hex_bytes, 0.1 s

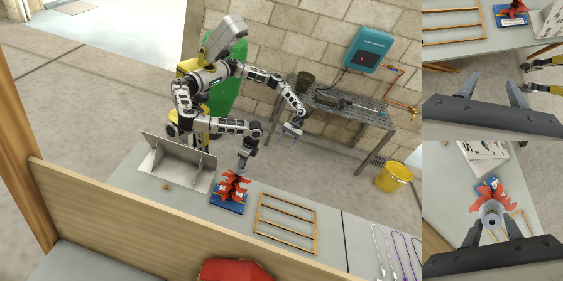R 310 868 842, 0 100 0, 54 0 84, 47. L 607 950 1116, -32 87 -38, -77 0 64, 60. Base. Camera 1169, 12 66 74, 98 -18 0

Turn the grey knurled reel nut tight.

8008008007FF7FF7ED937800800800800800800735800800800
